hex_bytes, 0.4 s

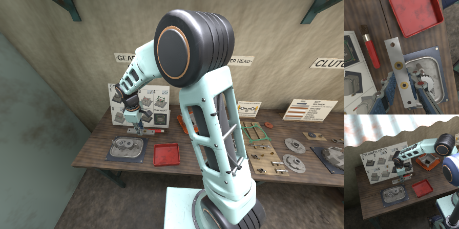R -182 541 391, -1 100 1, -8 1 -100, 27. Base. Camera 685, 0 73 69, 100 0 0

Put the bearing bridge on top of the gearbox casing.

44DA0C7F97E78127D7FFE800800800
